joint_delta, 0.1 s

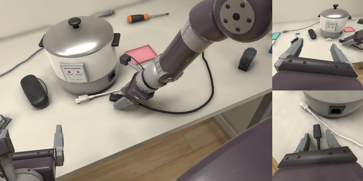R joints -10 46 86 20 116 21 39, 532 -31 18, 50 41 -76, 64 -77 1, 55. L joints 31 59 29 125 -44 -96 144, 422 227 176, 92 -25 -30, -32 -92 -22, 94. Torso joints 793. Camera 78 153 589, 59 -31 -74, -52 -85 -6

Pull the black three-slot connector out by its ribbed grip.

R499452524526495497505505 L501499500501499499499500
